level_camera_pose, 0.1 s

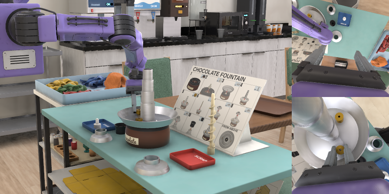R -28 420 1573, 7 87 -49, -99 0 -13, 25. L -93 75 1747, 0 100 0, -53 0 85, 94. Base. Camera 537, 0 23 97, 100 0 0
R493605643507587451401500487025 L477519687500600500447500585094 B500500500

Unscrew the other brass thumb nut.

R493605643534587463426500432017
